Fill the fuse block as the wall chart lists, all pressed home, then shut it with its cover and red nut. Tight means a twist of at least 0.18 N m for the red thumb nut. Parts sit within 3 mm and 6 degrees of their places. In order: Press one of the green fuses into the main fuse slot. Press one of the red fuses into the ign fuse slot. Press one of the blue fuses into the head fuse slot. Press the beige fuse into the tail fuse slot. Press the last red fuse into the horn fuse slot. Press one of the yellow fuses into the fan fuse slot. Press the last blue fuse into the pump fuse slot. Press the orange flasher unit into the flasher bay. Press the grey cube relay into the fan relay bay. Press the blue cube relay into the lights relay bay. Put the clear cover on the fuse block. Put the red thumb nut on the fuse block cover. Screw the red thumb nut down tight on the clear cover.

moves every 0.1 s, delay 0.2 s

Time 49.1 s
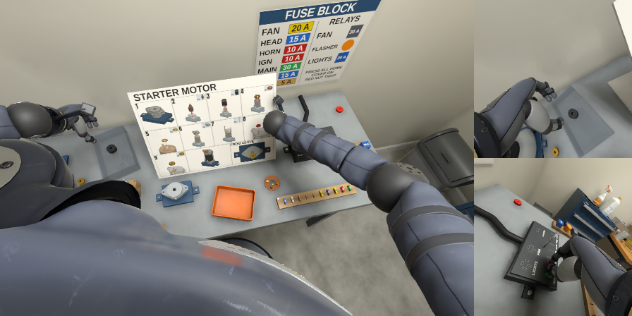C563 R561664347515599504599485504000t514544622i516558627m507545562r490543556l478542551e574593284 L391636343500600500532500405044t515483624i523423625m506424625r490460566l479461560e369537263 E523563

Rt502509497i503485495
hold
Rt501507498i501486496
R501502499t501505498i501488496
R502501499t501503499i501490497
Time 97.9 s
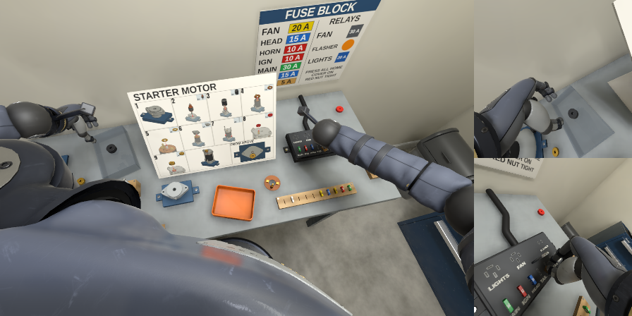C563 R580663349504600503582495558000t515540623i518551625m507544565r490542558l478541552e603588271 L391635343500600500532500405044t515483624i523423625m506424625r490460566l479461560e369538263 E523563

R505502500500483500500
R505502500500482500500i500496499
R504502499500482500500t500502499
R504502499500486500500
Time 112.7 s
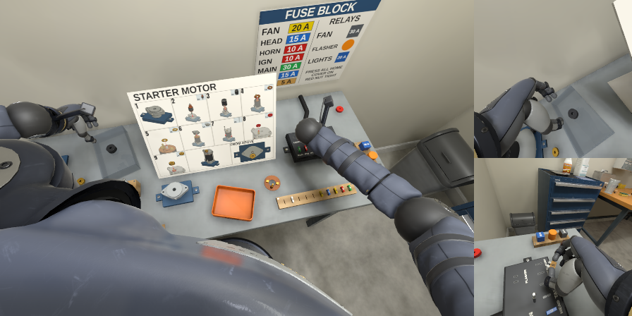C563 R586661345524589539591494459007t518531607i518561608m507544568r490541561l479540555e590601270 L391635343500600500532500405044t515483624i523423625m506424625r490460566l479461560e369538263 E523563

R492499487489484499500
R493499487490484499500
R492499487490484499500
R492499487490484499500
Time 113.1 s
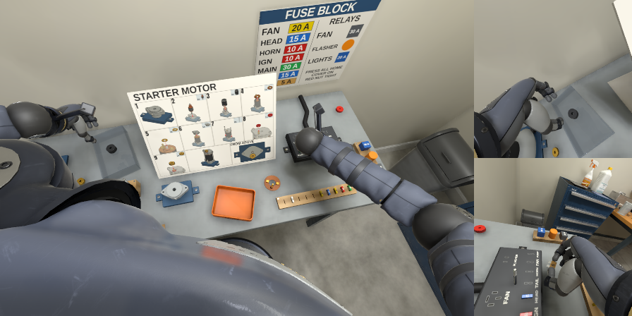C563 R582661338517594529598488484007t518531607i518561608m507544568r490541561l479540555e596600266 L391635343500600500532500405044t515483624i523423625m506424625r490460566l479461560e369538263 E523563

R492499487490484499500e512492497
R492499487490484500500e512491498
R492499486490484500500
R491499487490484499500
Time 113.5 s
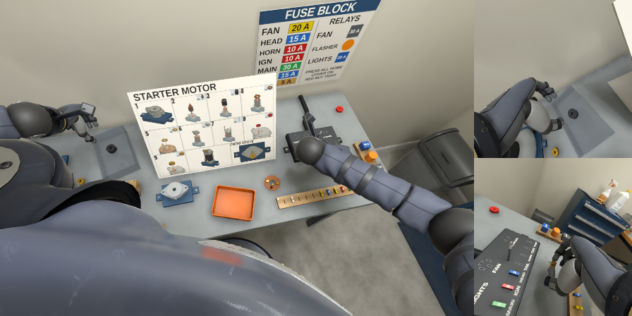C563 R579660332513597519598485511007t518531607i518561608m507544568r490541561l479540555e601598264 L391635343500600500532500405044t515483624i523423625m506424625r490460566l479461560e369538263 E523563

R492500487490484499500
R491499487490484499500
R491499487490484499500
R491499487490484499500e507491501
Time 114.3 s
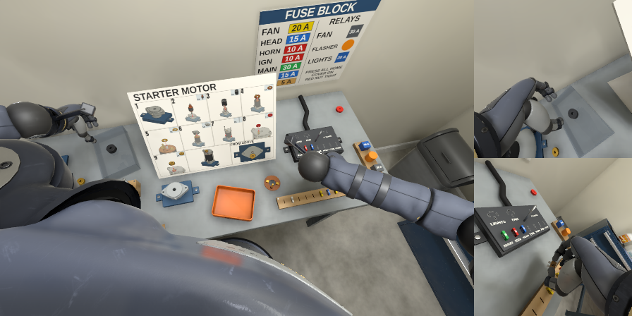C563 R571660320513599494580493559007t518531607i518561608m507544568r490541561l479540555e608592263 L391636343500600500532500405044t515483624i523423625m506424625r490460566l479461560e369538263 E523563

R494501492493485492500
R495502493494485490500e496495510
R495503493495485489500
R495502494495486489500
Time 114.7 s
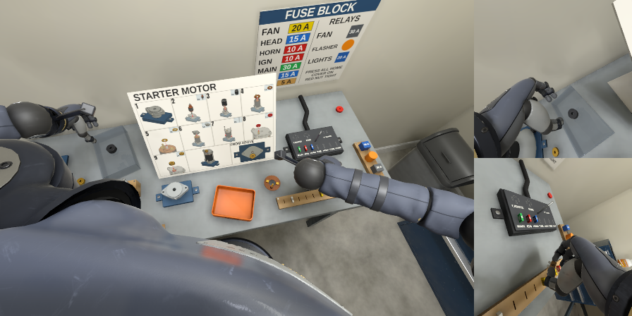C563 R569660315525596486564495577007t518531607i518561608m507544568r490541561l479540555e608590265 L391636343500600500532500405044t515483624i523423625m506424625r490460566l479461560e369538263 E523563

R496503494494486489500
R496503494495486489500
R497503494495486488500
R497503494496486488500
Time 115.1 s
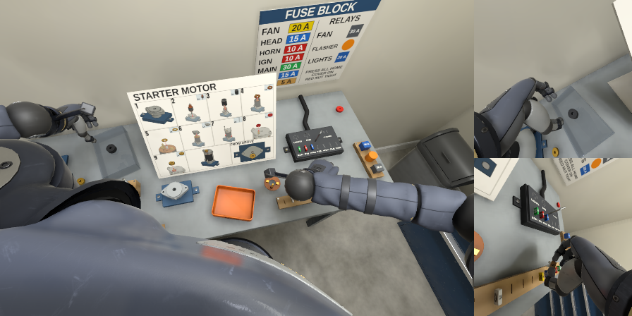C563 R567661312544589486544492590007t518531607i518561608m507544568r490541561l479540555e605589269 L391635343500600500532500405044t515483624i523423625m506424625r490460566l479461560e369538263 E523563

R497503494496486488500e491497510
R497503494496486488500e491496511
R497504494496486488500
R497504494495486488500
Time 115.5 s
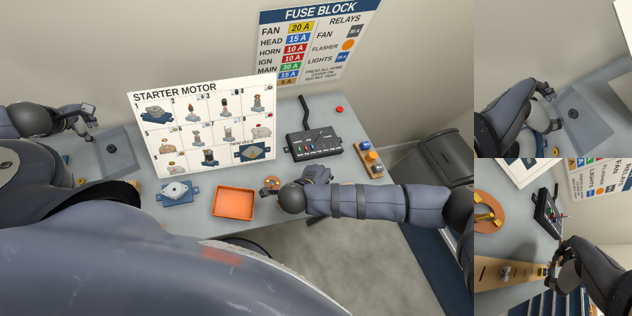C563 R567662310562578492522492597007t518531607i518561608m507544568r490541561l479540555e601588273 L391635343500600500532500405044t515483624i523423625m506424625r490460566l479461560e369538263 E523563

R497504494495486488500
R498504494496486488500
R498505494496486489500e496507497
R498509494496488490500e499513491
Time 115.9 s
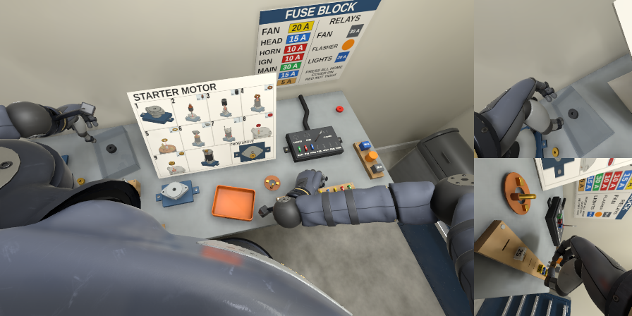C563 R566663308576565502499497600007t518531607i518561608m507544568r490541561l479540555e597588276 L391635343500600500532500405044t515483624i523423625m506424625r490460566l479461560e369538263 E523563

R499513494497490491500e498515490
R500512497499493495500e498513491
R500509499e500510491
R500506500500500500500e501507492
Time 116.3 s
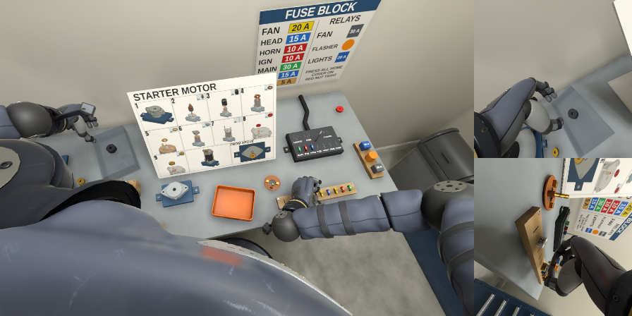C563 R565666306583554513483503598007t518531607i518561608m507544568r490541561l479540555e596592274 L391635343500600500532500405044t515483624i523423625m506424625r490460566l479461560e369538263 E523563

Re501505494
hold
hold
hold
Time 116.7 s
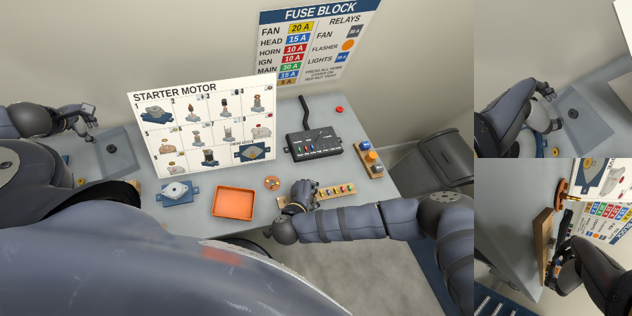C563 R565669306584551516479505598007t518531607i518561608m507544568r490541561l479540555e596596271 L391636343500600500532500405044t515483624i523423625m506424625r490460566l479461560e369538263 E523563

Re502503496
R501501500
Re502505493
R501501500
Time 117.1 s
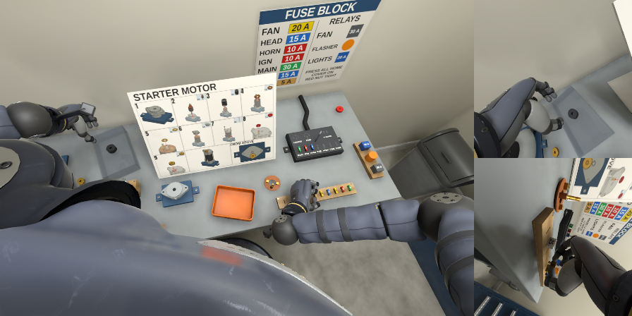C563 R565669306584551516479505598007t518531607i518561608m507544568r490541561l479540555e596596270 L391635343500600500532500405044t515483624i523423625m506424625r490460566l479461560e369538263 E523563

R500501500e502505493
Re502506492
R499501500
Re501505494
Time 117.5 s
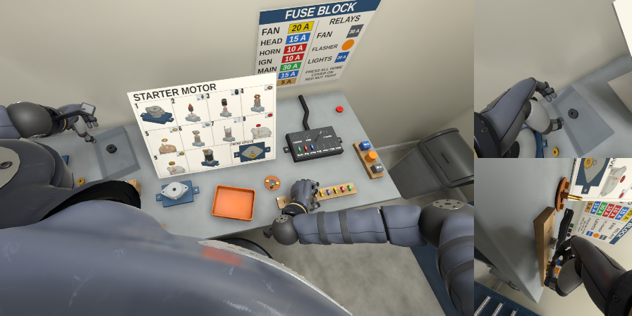C563 R566670306584551516479504598007t518531607i518561608m507544568r490541561l479540555e597598267 L391635343500600500532500405044t515483624i523423625m506424625r490460566l479461560e369538263 E523563

hold
hold
R500500500
R500501500
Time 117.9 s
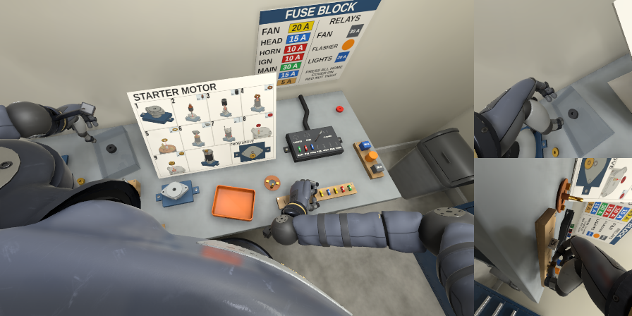C563 R565670306584551516479505598007t518531607i518561608m507544568r490541561l479540555e598600265 L391635343500600500532500405044t515483624i523423625m506424625r490460566l479461560e369538263 E523563

hold
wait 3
R501501500
R501502500
hold
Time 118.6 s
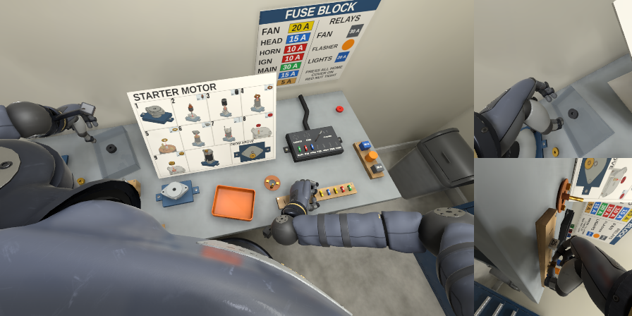C563 R565670306584551516479505598007t518531607i518561608m507544568r490541561l479540555e598600265 L391635343500600500532500405044t515483624i523423625m506424625r490460566l479461560e369538263 E523563

R500501500
R500501500
R500501500
R500501500
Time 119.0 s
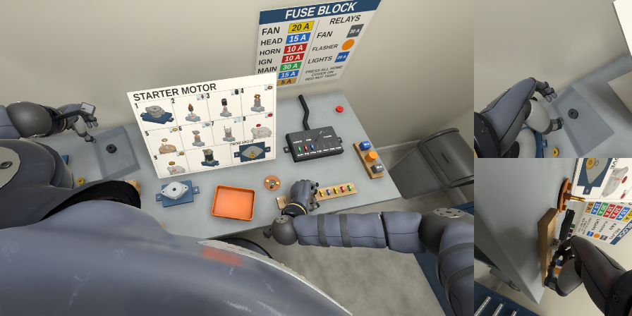C563 R566671306584551516479505598007t518531607i518561608m507544568r490541561l479540555e597600264 L391635343500600500532500405044t515483624i523423625m506424625r490460566l479461560e369538263 E523563

hold
hold
Ri500499499
Ri500499500
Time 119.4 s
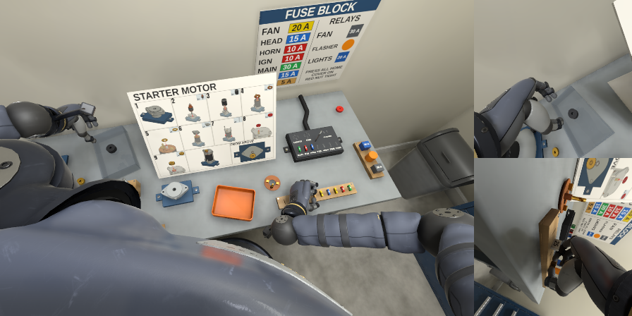C563 R565671306584551516479504598007t518531607i518561608m507544568r490541561l479540555e597601264 L391635343500600500532500405044t515483624i523423625m506424625r490460566l479461560e369538263 E523563

Rt500498500i500502500
Rt500496501i500503500
Rt500495500i500505500
Rt500494500i499508500m500500502r500500501l500500501
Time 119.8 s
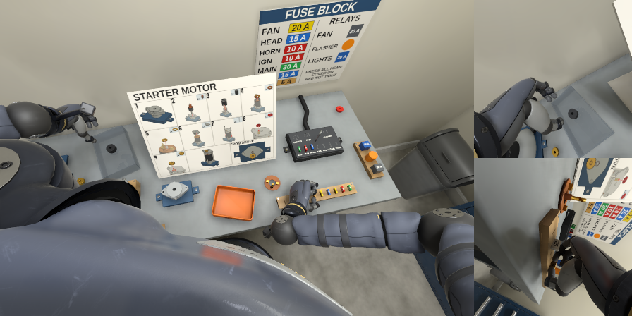C563 R565671306584552516479505598008t518530606i518561608m507544568r490541561l479540555e597601264 L391635343500600500532500405044t515483624i523423625m506424625r490460566l479461560e369538263 E523563

Rt499496500i498508500m500500504r500500502l500499502
Rt499499500m500500505r500500503l500498503
Ri500501500l501499503
Rt500501500i500499500m500500502r500500502l500500502
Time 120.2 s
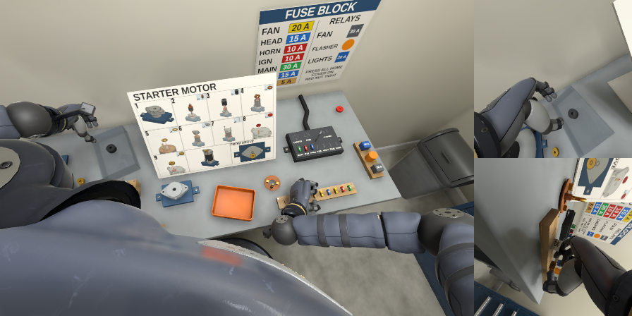C563 R565671306584552516479505598019t517523607i517570608m507544571r490541562l478540556e597601264 L391635343500600500532500405044t515483624i523423625m506424625r490460566l479461560e369538263 E523563

R500498500i500498500r500500502l500500502
R500494500m500500501
R500488500
R500481500
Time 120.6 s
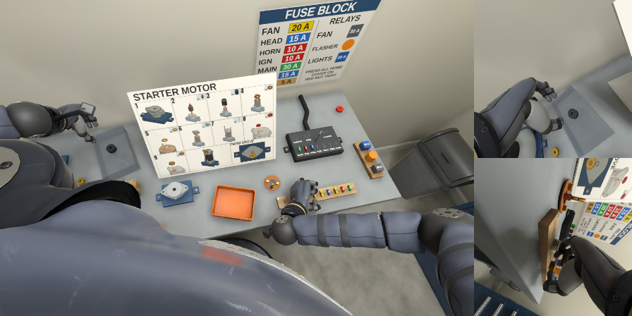C563 R565671306584552516479505598017t517524607i517569608m506544573r490541565l478539559e597601264 L391635343500600500532500405044t515483624i523423625m506424625r490460566l479461560e369538263 E523563

R500479500
R501480500
R501485500
R500493500
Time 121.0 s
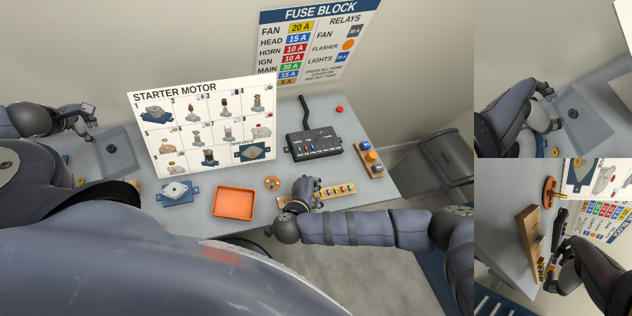C563 R565664306584552516479504598017t517524607i517569608m506544574r490541565l478539560e600598265 L391635343500600500532500405044t515483624i523423625m506424625r490460566l479461560e369538263 E523563

hold
hold
Rt500500501i500501502
Rt501495508i499508510
Rt501482516i498522517
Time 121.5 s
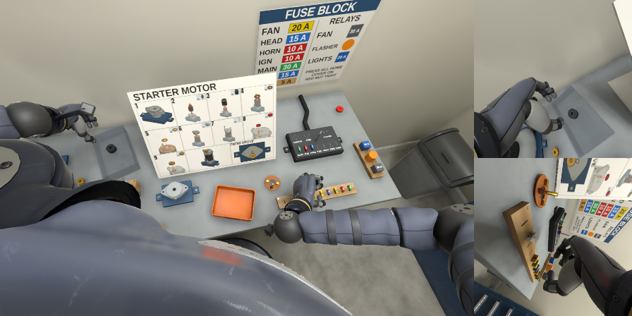C563 R565660306584552516479504598017t517524607i517569608m506544574r490541565l478539560e601596265 L391635343500600500532500405044t515483624i523423625m506424625r490460566l479461560e369538263 E523563

Rt499470515i498529513
Rt500472507i500522505
Rt498482500i501512499
Rt498492498
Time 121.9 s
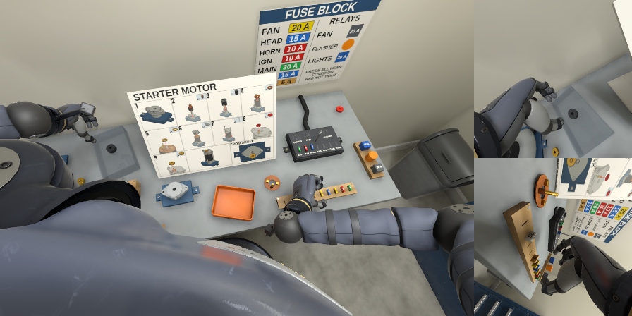C563 R565660306584551516479505598048t518506623i514593625m506544574r490541565l478539560e601596265 L391635343500600500532500405044t515483624i523423625m506424625r490460566l479461560e369538263 E523563

Rt498497499i500503499
hold
Rt500505501i500495501
R500499500500503502500t500515502i500489502
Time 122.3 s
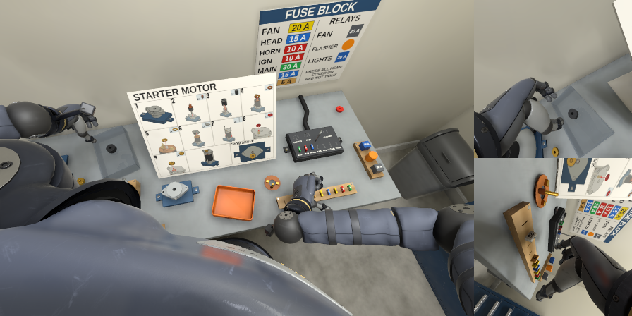C563 R565660306584551516479505598072t515488623i515606624m506544574r490541565l478539560e601596265 L391635343500600500532500405044t515483624i523423625m506424625r490460566l479461560e369538263 E523563

R501499501501506504500t500515501i500488501
R501500501503510507500t500512500i500487500e499502498
R501499502504513509500t500510500i500489500
R500499502503514510500t500512500i500488500
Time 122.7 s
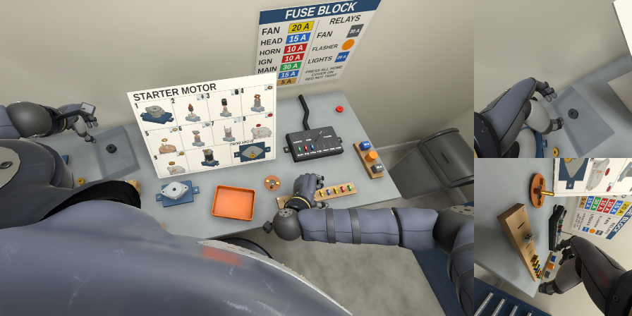C563 R565660306583555511485503599051t516503625i515593626m506544574r490541565l478539560e601597265 L391635343500600500532500405044t515483624i523423625m506424625r490460566l479461560e369538263 E523563

R501499501503514510500t500512500i500488500
R501499501504514510500t500510500i500488500
R501499501504514510500t500509500i500488500
R501500501504515510500t500509500i500488500
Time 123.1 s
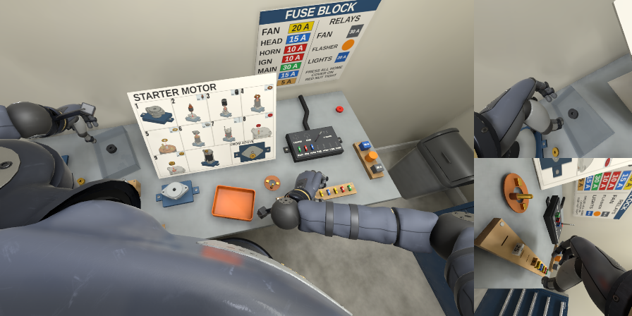C563 R565660306574567498506497600029t516516625i515577626m506544574r490541566l478539560e601599263 L391636343500600500532500405044t515483624i523423625m506424625r490460566l479461560e369538263 E523563

R502499501505515510500t499510500i500488500
R501499501505514509500t500511500i500494500e500504495
R501499501505514509500t500502499i500496499
R501500501505515509500t501513496i502485495m500500499r500500499l501500499
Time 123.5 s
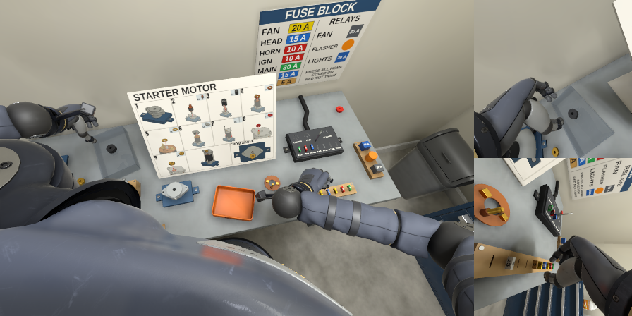C563 R565660306561578487529493595010t515528625i515562626m507544574r490541566l478539560e601602259 L391636343500600500532500405044t515483624i523423625m506424625r490460566l479461560e369538263 E523563

R502500500505515509500t500502500i500499500m500500501r500499501l501500500
R502500500505514508500t501512497i502491497m500500499r500500499l500500499
R502500500506514508500t502522491i503482491m500500497r500500497l500500498
R501500500506515508500t499498501i499503501m500499500r500500501l500500501
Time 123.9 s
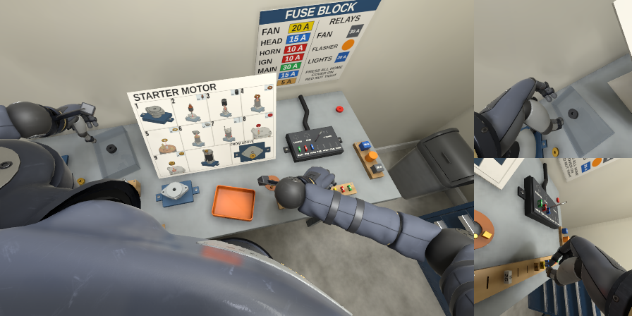C563 R565661306546587481551492586000t515536623i516554624m507544574r490540566l479539559e600604256 L391635343500600500532500405044t515483624i523423625m506424625r490460566l479461560e369538263 E523563

R501500500506515507500t499493503i498508503m500500502l500500501e498505495
R501500500507515506500t499493502i498508503
R501500499507516506500t500497501i499504501
R500500498507516505500
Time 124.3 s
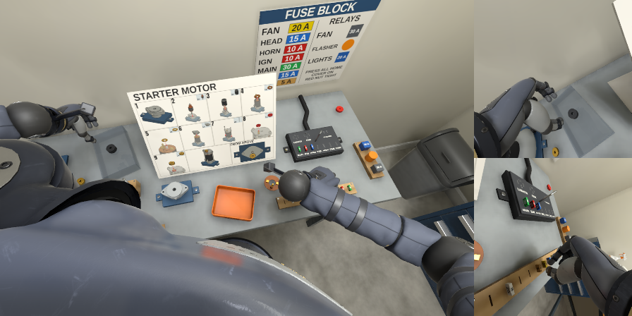C563 R565661306532593481570491571000t515536624i516557625m507544574r490540566l479539559e600607253 L391635343500600500532500405044t515483624i523423625m506424625r490460566l479461560e369538263 E523563

R499501499508515504500e503492510
R499501499508515503500e512471532
R502500499508516502500e511467535
R502501499508516501500e504476526
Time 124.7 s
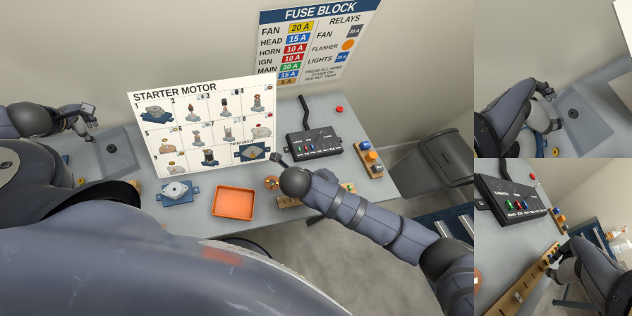C563 R565661306520597486585490552002t515535625i516559626m507544574r490540566l479539559e599608253 L391635343500600500532500405044t515483624i523423625m506424625r490460566l479461560e369538263 E523563

R501501498508516501500e500484520
R500500498508516501500e498488516
R500500498508516501500e497491512
R500500498507514501500e498493508
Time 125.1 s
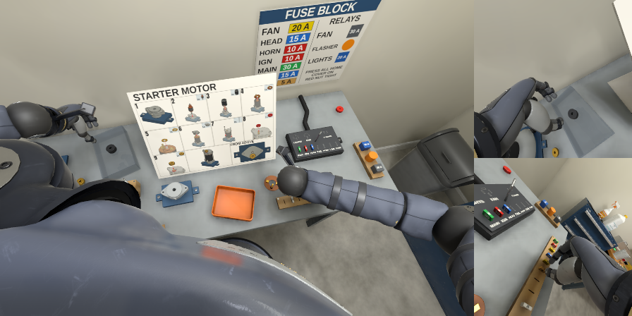C563 R565662305516599494595486528002t515535625i516559626m507544574r490540566l479539559e601597265 L391635343500600500532500405044t515483624i523423625m506424625r490460566l479461560e369538263 E523563

R500500499505510501500e498496506
R500500500503506501500
hold
hold
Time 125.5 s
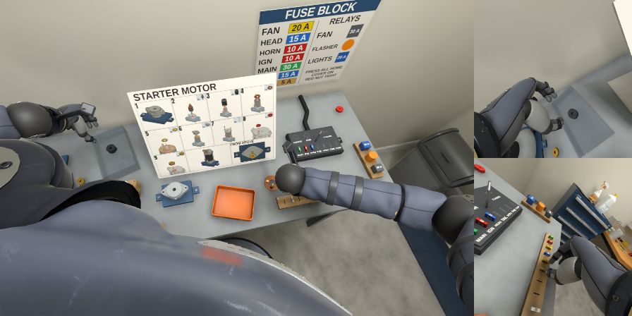C563 R565662305514599501599486509002t515535625i516559626m507544574r490540566l479539559e601594269 L391635343500600500532500405044t515483624i523423625m506424625r490460566l479461560e369538263 E523563

R500505499
R500509499
R499512500
R499513500
